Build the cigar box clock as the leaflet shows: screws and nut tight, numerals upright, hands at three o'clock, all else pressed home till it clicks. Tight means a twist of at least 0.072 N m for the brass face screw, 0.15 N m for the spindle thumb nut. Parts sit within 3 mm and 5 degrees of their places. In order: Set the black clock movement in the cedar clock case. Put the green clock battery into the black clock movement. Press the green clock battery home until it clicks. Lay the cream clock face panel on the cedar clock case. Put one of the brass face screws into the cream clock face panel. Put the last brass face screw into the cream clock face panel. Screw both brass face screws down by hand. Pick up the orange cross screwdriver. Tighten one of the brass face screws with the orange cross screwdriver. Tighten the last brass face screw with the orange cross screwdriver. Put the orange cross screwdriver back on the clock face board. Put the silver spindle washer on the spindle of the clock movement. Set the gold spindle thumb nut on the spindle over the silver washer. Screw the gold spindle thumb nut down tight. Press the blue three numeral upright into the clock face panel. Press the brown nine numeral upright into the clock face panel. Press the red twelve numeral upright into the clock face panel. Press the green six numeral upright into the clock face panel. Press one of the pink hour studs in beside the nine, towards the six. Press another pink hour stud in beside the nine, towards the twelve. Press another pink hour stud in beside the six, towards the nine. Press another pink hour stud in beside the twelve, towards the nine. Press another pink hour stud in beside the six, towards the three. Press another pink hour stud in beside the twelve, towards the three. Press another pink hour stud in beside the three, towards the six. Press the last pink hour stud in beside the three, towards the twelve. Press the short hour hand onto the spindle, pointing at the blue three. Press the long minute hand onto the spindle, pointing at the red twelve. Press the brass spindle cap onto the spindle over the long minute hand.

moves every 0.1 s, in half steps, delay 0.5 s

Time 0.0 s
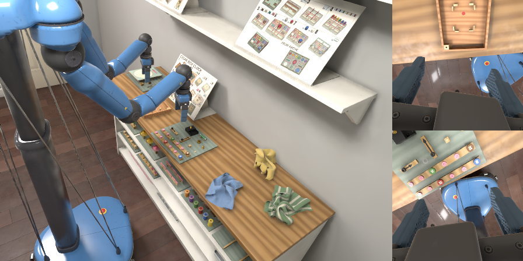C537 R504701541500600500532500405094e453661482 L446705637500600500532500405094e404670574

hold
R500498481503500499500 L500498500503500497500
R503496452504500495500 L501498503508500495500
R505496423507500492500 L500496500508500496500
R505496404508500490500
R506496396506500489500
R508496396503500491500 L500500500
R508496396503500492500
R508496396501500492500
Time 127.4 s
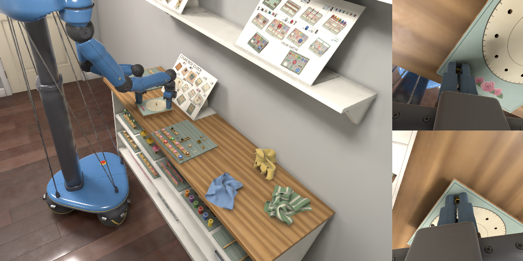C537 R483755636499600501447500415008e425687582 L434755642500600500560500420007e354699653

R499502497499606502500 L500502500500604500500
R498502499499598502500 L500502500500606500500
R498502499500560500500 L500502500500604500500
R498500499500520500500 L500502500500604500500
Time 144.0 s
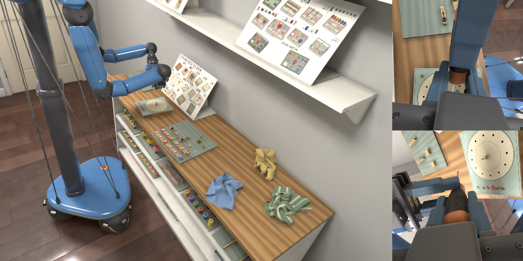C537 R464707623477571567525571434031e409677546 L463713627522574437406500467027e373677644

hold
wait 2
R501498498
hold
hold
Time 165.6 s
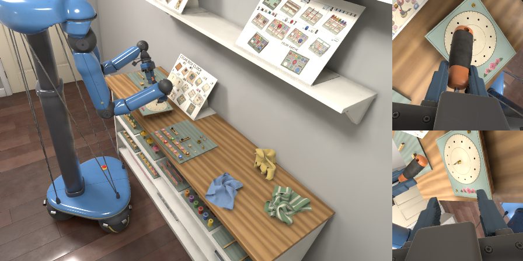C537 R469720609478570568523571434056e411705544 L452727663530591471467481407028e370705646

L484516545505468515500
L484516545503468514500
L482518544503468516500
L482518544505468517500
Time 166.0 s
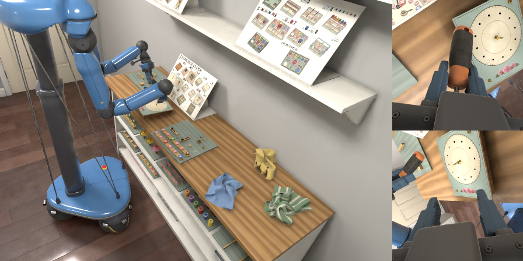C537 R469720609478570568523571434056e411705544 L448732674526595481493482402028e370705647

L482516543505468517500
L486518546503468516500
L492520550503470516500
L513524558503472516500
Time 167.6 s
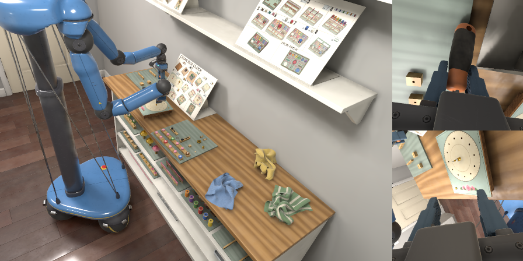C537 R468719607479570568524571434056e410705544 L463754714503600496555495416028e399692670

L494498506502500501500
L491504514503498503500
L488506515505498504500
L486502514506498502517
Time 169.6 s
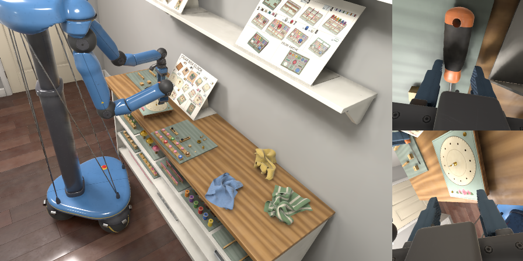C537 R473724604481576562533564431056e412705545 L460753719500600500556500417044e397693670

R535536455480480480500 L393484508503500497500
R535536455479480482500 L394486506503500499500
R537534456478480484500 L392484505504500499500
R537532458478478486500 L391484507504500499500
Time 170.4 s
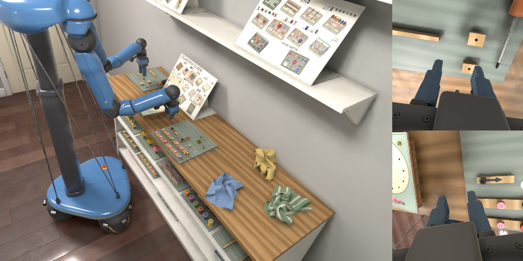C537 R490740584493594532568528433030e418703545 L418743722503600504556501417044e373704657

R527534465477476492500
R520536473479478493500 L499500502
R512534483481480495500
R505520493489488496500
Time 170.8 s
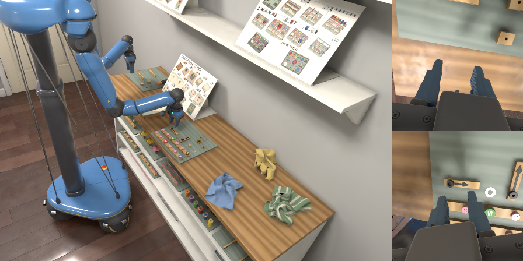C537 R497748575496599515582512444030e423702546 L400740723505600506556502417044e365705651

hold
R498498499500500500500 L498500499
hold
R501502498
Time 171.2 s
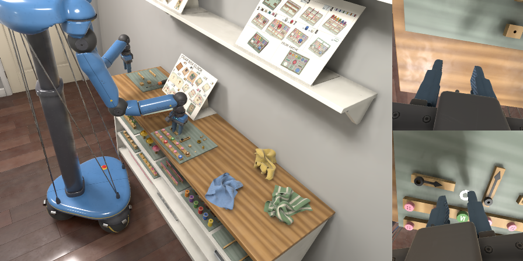C537 R502755570499600500590501457030e425701547 L400740723504600506556503417044e365705650

R505514491
R505524485500502500500
R504524489
R499520496
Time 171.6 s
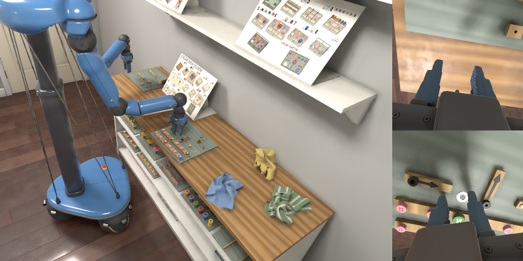C537 R501755570500600500591500458030e425701548 L399740723504600506556503417044e365705650

R499520497500500500469
R499520496498500499500
hold
hold
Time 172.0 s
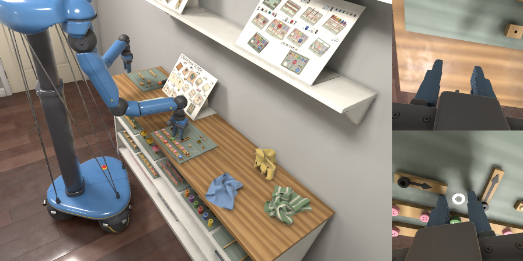C537 R502759568499600500590501457031e426701547 L399740723504600506556503417044e365705650

hold
hold
R500504500
hold
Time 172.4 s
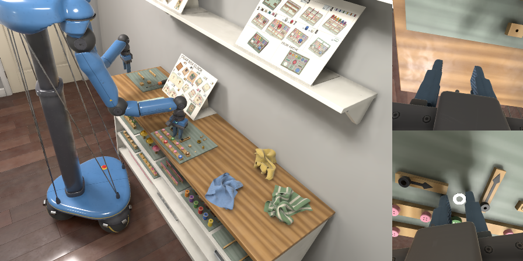C537 R502760568500600501590500457008e425701547 L399740723504600506556502417044e365705650

hold
hold
R500504500500500500530
hold
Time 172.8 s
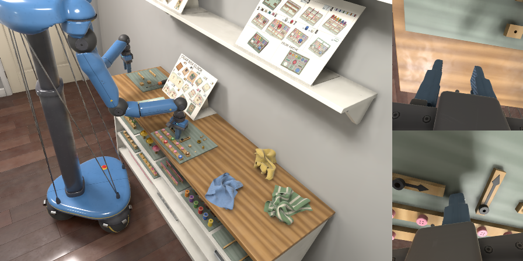C537 R502761567500600500590500457000e425701547 L399740723504600506556503417044e365706650

hold
hold
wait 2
R497498501
R497484501
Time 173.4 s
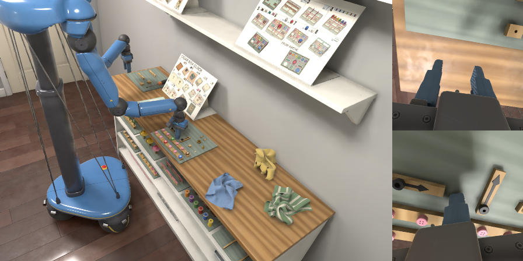C537 R502761567500600500590500457007e425701547 L399740723504600506556503417044e365706650

R500472500
R500470500
R500478500
R500490500
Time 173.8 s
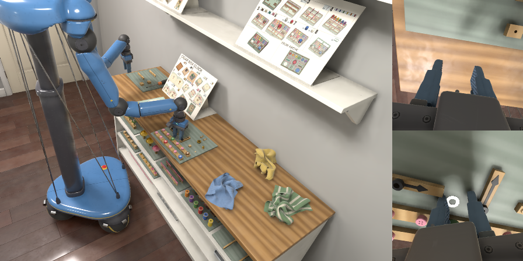C537 R502761567500600500590500457030e425701547 L400740723504600506556503417044e365706650

R500496500
hold
hold
R494516504
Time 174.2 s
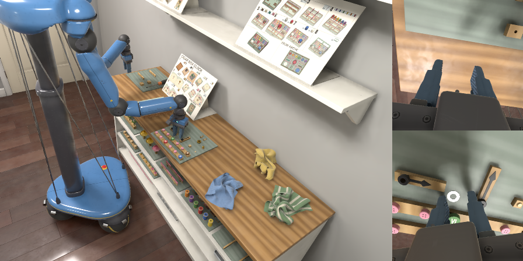C537 R502756567500600500590500457030e425701547 L400740723504600506556503417044e365706650

R489530507
R492530505
R497524501501500503500
R500512500
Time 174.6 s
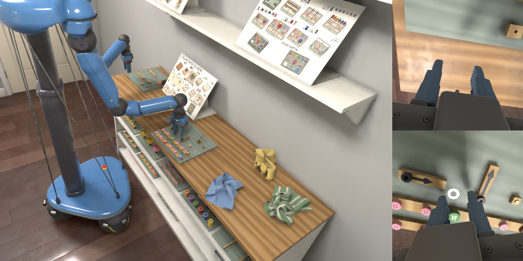C537 R502755567500600500590500457030e425701547 L400740723504600506556503417044e365706650

R500504500500500500500
hold
R498502499500500500470
hold
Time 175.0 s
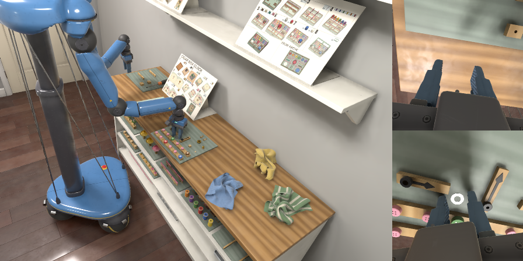C537 R501760568500600500590500457030e424701547 L400740723504600506556503417044e365706650

hold
hold
hold
hold
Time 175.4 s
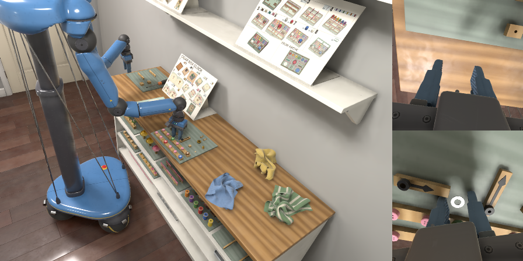C537 R501761568500600500590500457030e424701547 L399740723504600506556503417044e365705650

hold
hold
R499480502
R499454504
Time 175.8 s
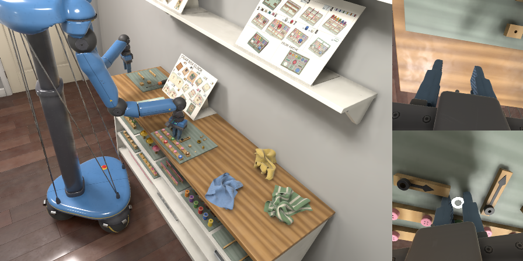C537 R501761568500600500590500457018e424701547 L400740723504600506556503417044e365706650

R494430511
R487422525
R469446555
R456476582
R449496594
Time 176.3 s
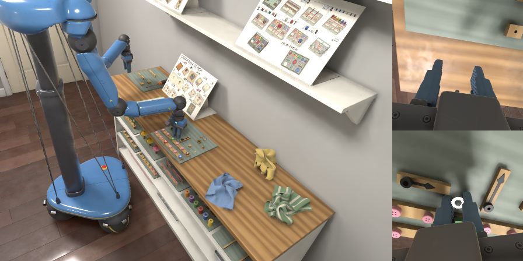C537 R501756569500600500590500457018e424701547 L400740723504600506556503417044e365706650

R450500597500500500500
R450500597
R451498595
R449498594
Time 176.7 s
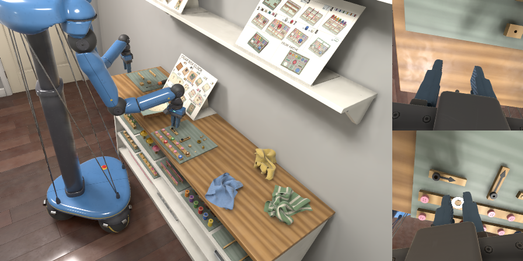C537 R495745580500600500590500457018e422702550 L400740723504600506556503417044e365706650

R448500596
R450500597
R451498595
R449500594
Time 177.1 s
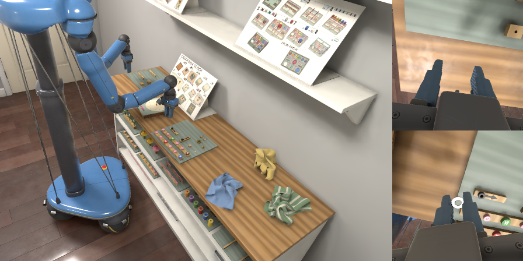C537 R482745604500600499590500457018e420701556 L400740723504600506556503417044e365706650

R450500592
R459502579
R471504557
R485504531
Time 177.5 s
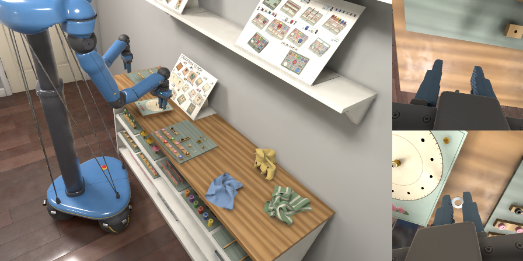C537 R472745623500600499590500457018e419699565 L400740723504600506556503417044e365706650

hold
R498500499
hold
R500502500
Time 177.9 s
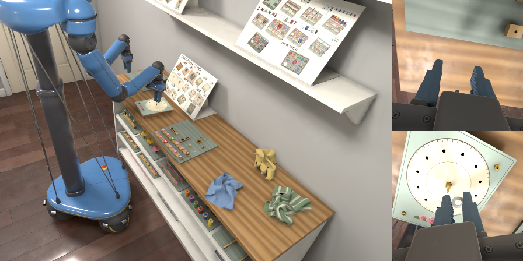C537 R463745640500600499590500457018e419696574 L400740723504600506556503417044e365706650

R500518500
R500534500
R500534500
R500528500
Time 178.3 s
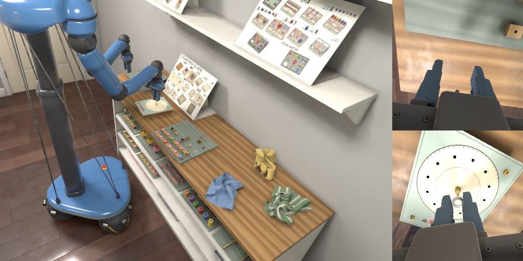C537 R462745641500600500590500457018e419696574 L400740723504600506556503417044e365706650

R501522498
R501518498500500500514
R500510500500500500508
hold
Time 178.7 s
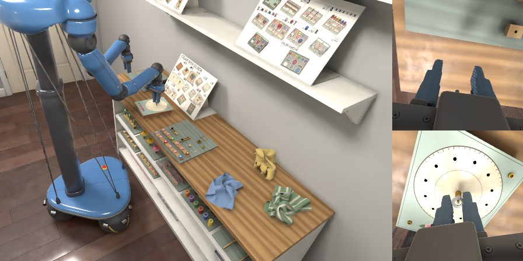C537 R462752641500600499590500457018e419696574 L400740723504600506556503417044e365706650

hold
hold
hold
hold
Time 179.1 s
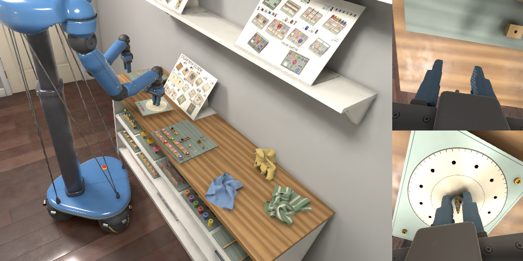C537 R462755641500600500590500457018e419696574 L400740723504600506556503417044e365706650

hold
R498480499
R501460498
R510452489
R524456475500500500507
R543474452
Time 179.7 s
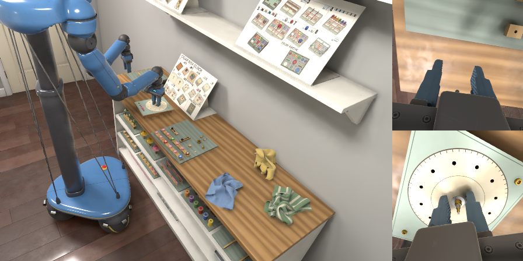C537 R462755641500600499590500457026e419696574 L400740723504600506556503417044e365706650

R561492433
R568498425
R568500423
R568500425
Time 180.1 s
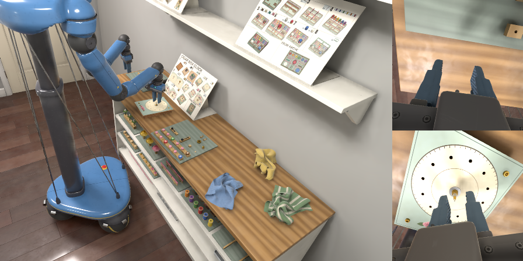C537 R465746638500600500590500457026e420696573 L399740723504600506556503417044e365705650

R567500426
R568498425
R568498425
R568500425
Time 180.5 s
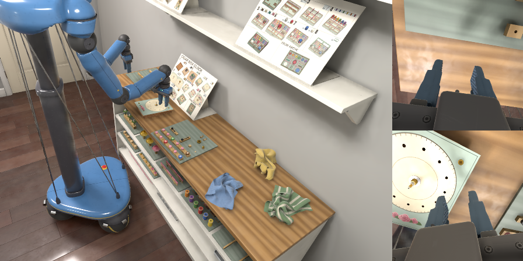C537 R479745622499600500590501457033e423698566 L400740723504600506556503417044e365706650

R568500425
R568500425
R568498425
R566498424
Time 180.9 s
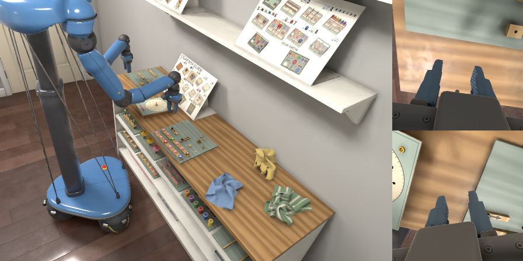C537 R496745604499600500590501457033e429697561 L400740723504600506556503417044e365706650

R568498425
R568500425
R567502426
R564508428
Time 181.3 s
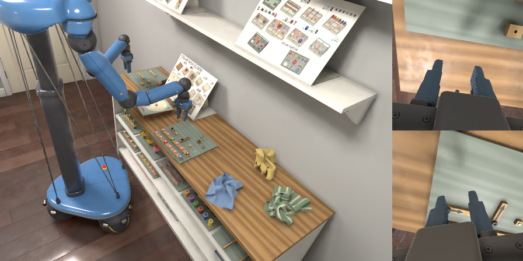C537 R511745587499600500590501457033e437695557 L400740723504600506556503417044e365706650

R561520433
R540538455
R518548481
R504532495
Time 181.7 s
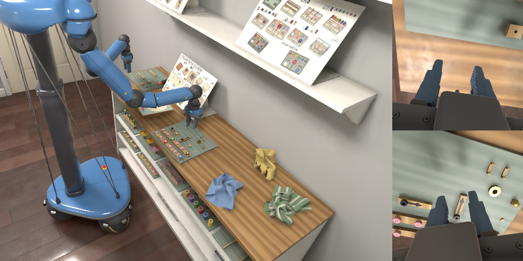C537 R524745572499600500590501457033e447689552 L400740723504600506556503417044e365706650

hold
R497500501
hold
R500502500
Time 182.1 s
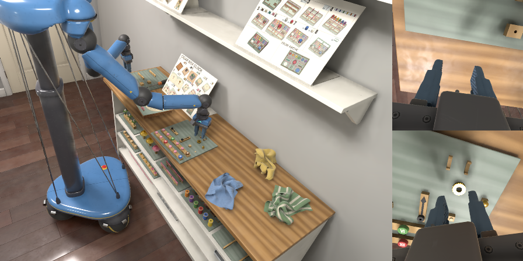C537 R534754562499600500590501457033e456683549 L400740723504600506556503417044e365706650

R499516502501500498500
R499528502501502498500
R497530501
R499522502
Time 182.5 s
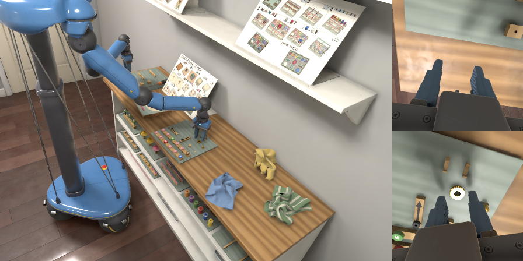C537 R533754562500600500590500457033e456683549 L399740723504600506556503417044e365706650

hold
R500502500
hold
R500500500500500500467
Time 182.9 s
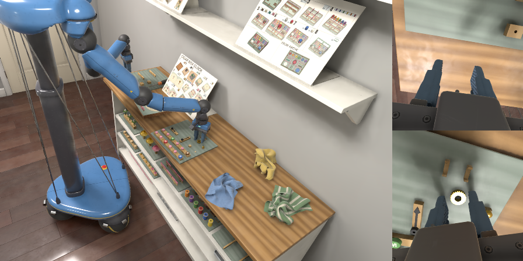C537 R533760562500600500590500456033e456683549 L400740723504600506556503417044e365706650

hold
hold
hold
hold
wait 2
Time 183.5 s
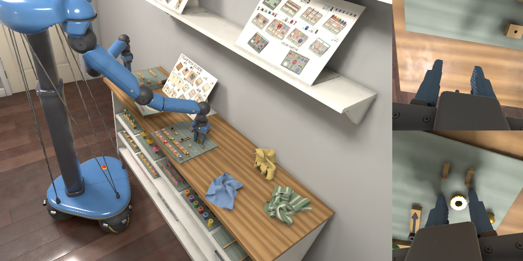C537 R533761562500600500590500456033e457682549 L400740723504600506556503417044e365706650

hold
R498478499500498500500
R498454499500496500500
R497436503500484500500
R490428511500472500500
R469446531499466502500
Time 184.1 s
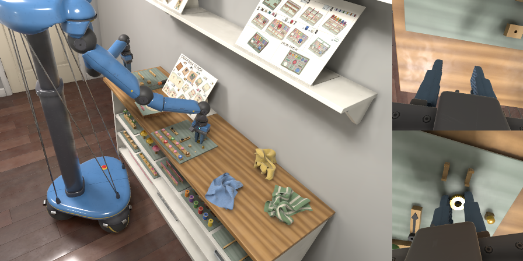C537 R533761562500600500590500456022e457682549 L400740723504600506556503417044e365706650

R451474554499464502500
R439490567500464500500
R435496574500462500500
R433500574499462502500
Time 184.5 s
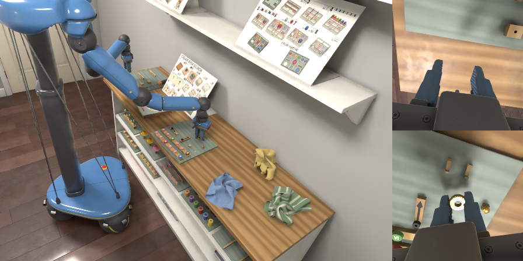C537 R533750563501600500593499464022e453686549 L400740723504600506556503417044e365705650

R433500574501464503500
R433500574502464501500
R433500574500464500500
R433500574499464502500
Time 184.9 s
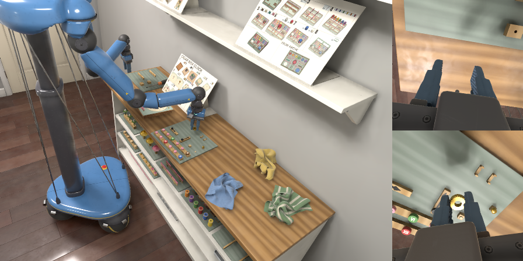C537 R520744577501600500600499495022e443692554 L400740723504600506556503417044e365706650

R433500574501464503500
R433500574502464501500
R433498574500464500500
R433498574500464500500
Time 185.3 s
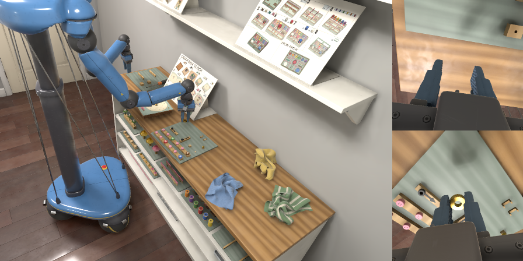C537 R507744591501600500598499520022e434696558 L400740723504600506556503417044e365706650

R435498574502464501500
R433500574501464503500
R433500574499464502500
R435498574500464500500
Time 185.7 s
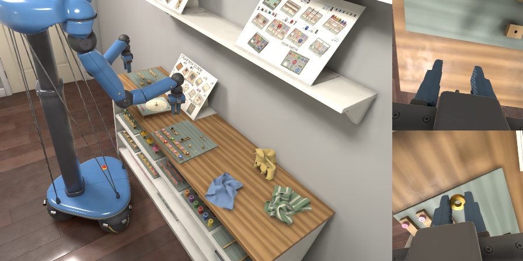C537 R492744608500600500589500546022e427698562 L400740723504600506556503417044e365706650

R436498572502466501500
R444504561502470501500
R458506544500476500500
R479504524500488500500
